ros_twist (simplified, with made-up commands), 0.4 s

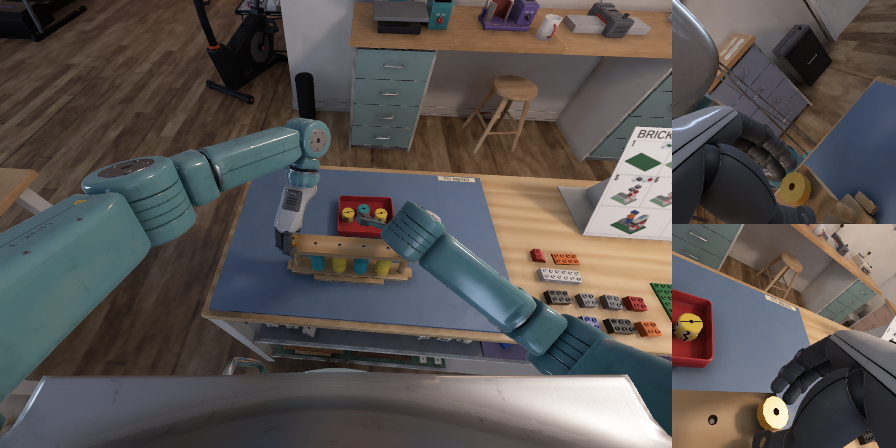R 398 -169 161, 0 0 -100, 73 -69 0, 37, tips 15 21 124, 24 73 125, 6 72 125. L 419 94 162, 0 0 -100, 97 -24 0, 38, tips 15 -20 124, 24 -73 125, 7 -73 125. Base. Head 0 56. Camera 102 0 687, 56 0 -83, 0 -100 0

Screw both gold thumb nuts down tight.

right_twist: {linear: {x: 0.002, y: 0.002, z: 0.014}, angular: {x: -0.01, y: 0.00, z: 2.18}}
right_gripper: {position: 0.037}
right_thumb: {thumb_x: 0.000, thumb_y: 0.000, thumb_z: 0.000}
right_index: {index_x: 0.000, index_y: 0.000, index_z: 0.000}
right_middle: {middle_x: 0.000, middle_y: 0.000, middle_z: 0.000}
left_twist: {linear: {x: 0.000, y: 0.002, z: 0.014}, angular: {x: 0.01, y: -0.01, z: 2.18}}
left_gripper: {position: 0.038}
left_thumb: {thumb_x: 0.000, thumb_y: 0.000, thumb_z: 0.000}
left_index: {index_x: 0.000, index_y: 0.000, index_z: 0.000}
left_middle: {middle_x: 0.000, middle_y: 0.000, middle_z: 0.000}
cmd_vel: {linear: {x: 0.000, y: 0.000}, angular: {z: 0.000}}
head: {pan: 0.00, tilt: 0.00}
